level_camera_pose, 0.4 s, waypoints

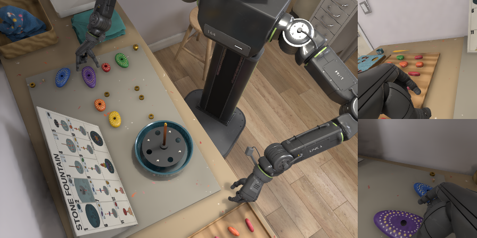R -327 1003 785, 15 86 -49, -96 0 -28, 51, tips 13 -5 105, 12 82 106, 6 36 62, -8 33 56, -18 33 50. L 248 945 236, -42 90 7, 32 8 94, 15, tips 13 -20 104, 13 -59 105, 6 -37 62, -8 -33 55, -18 -33 50. Base. Camera 1068, 6 88 48, 100 -7 0
R418751446515586451404500472051t500500500i500500500m500500500r500500500l500500500 L562736309458590507532508594015t500500500i500500500m500500500r500500500l500500500 B500500500

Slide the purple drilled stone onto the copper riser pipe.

R417752447514587452404500472051i500499500l501500498 Li501501500m500501499r500500498l500500499
